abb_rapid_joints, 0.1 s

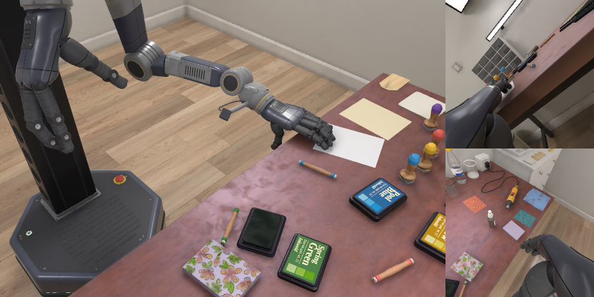R joints 24 111 -79 79 82 -106 139, 557 -111 1051, 26 35 -90, 21 -93 -31, 96, tips 15 -12 123, 21 106 124, 4 106 125, -13 107 122, -28 104 102. L joints 58 14 -42 81 28 -23 -27, 594 361 712, 51 14 -85, -85 -3 -52, 96, tips 15 36 106, 21 -132 105, 4 -133 107, -13 -131 104, -30 -123 86. Torso joints 480. Camera 1000 -292 1370, -55 52 -66, 70 72 -1
T_ROB_R: MoveAbsJ [23.7,110.7,-79.2,78.7,82.4,-106.4,138.7], vmax, fine, tool0;
T_ROB_R: g_MoveTo 96.0;
T_ROB_R: Set_thumb [14.9,-12.0,123.1];
T_ROB_R: Set_index [21.1,105.6,124.2];
T_ROB_R: Set_middle [3.9,106.3,125.3];
T_ROB_R: Set_ring [-12.6,106.7,121.6];
T_ROB_R: Set_little [-28.2,104.3,102.2];
T_ROB_L: MoveAbsJ [57.5,13.5,-42.3,80.9,27.8,-23.3,-26.8], vmax, fine, tool0;
T_ROB_L: g_MoveTo 96.0;
T_ROB_L: Set_thumb [15.2,36.4,106.1];
T_ROB_L: Set_index [20.7,-132.4,105.0];
T_ROB_L: Set_middle [4.1,-132.5,107.3];
T_ROB_L: Set_ring [-12.7,-131.0,104.4];
T_ROB_L: Set_little [-30.3,-122.8,86.1];
Set_torso [479.7];

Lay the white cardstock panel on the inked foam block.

T_ROB_R: MoveAbsJ [23.7,110.7,-79.3,78.6,82.4,-106.4,138.7], vmax, fine, tool0;
T_ROB_L: MoveAbsJ [67.4,7.8,-46.1,83.5,46.1,-24.3,-43.5], vmax, fine, tool0;
T_ROB_L: Set_thumb [15.0,36.5,106.8];
T_ROB_L: Set_index [22.1,-128.6,108.2];
T_ROB_L: Set_middle [4.1,-129.5,108.3];
T_ROB_L: Set_ring [-12.6,-131.2,104.3];
T_ROB_L: Set_little [-31.0,-124.7,83.5];
